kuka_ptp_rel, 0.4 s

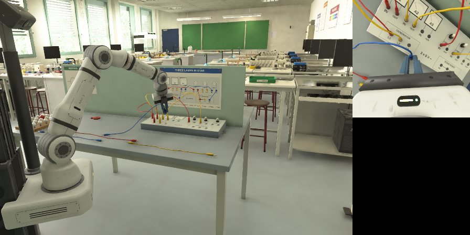R joints -31 29 86 14 46 -65, 598 370 142, 19 31 -93, 98 -6 18, 11. Torso joints 432. Base. Camera 260 -1012 525, 27 92 -29, 96 -29 -3

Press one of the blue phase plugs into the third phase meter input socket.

PTP_REL {A1 1.69, A2 9.76, A3 -9.69, A4 20.40, A5 -3.92, A6 -2.57}
GRIP(0.0)
